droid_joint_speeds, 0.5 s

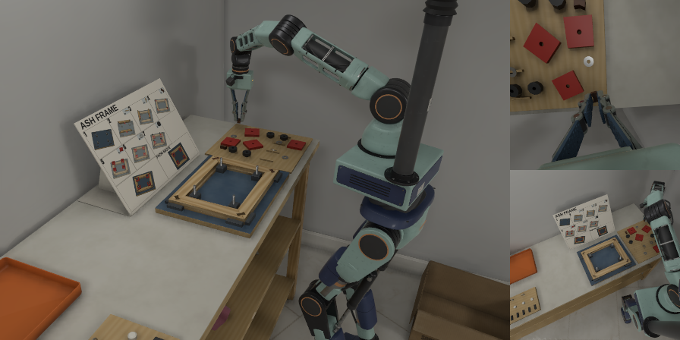R joints -11 65 -44 63 43 67 32, 663 -105 56, 0 0 -100, 89 46 0, 13. Torso joints 402. Base. Camera -371 1191 772, 51 -70 -50, -80 -61 4

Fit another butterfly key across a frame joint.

[-0.49, -0.34, -0.06, 0.46, -0.10, -0.08, 0.00, 0.95, 0.000, 0.000, 0.000, 0.000]
